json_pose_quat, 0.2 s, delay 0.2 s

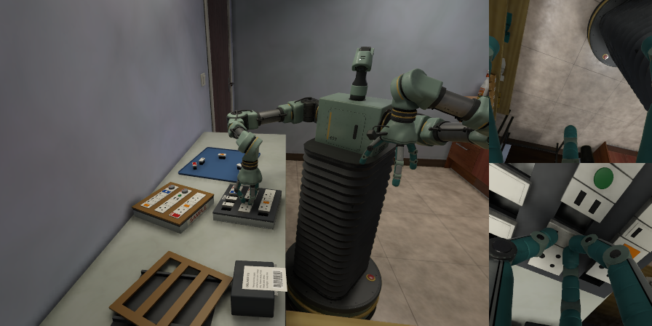R 523 -147 64, 2 0 -100, -51 86 -1, 9, tips 0 -24 148, 6 4 147, -6 4 147. L 354 280 295, 0 0 -100, 0 -100 0, 142, tips 0 82 147, 71 -41 147, -71 -41 147. Base. Camera 1161 496 658, -62 -65 -43, -72 69 -1
{"right": {"position": [0.523, -0.147, 0.064], "rotation": [0.009, -0.267, 0.964, -0.005], "gripper": 0.009, "thumb": [0.000, -0.024, 0.148], "index": [0.006, 0.004, 0.147], "middle": [-0.006, 0.004, 0.147]}, "left": {"position": [0.354, 0.280, 0.295], "rotation": [0.001, 1.000, 0.000, 0.000], "gripper": 0.142, "thumb": [0.000, 0.082, 0.147], "index": [0.071, -0.041, 0.147], "middle": [-0.071, -0.041, 0.147]}, "base": [0.000, 0.000, 0.000]}

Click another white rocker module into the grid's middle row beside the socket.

{"right": {"position": [0.510, -0.169, 0.093], "rotation": [0.000, -0.268, 0.963, -0.002], "gripper": 0.010, "thumb": [0.000, -0.026, 0.146], "index": [0.002, 0.004, 0.147], "middle": [-0.006, 0.005, 0.148]}, "left": {"position": [0.358, 0.280, 0.294], "rotation": [0.001, 1.000, 0.000, -0.002]}}
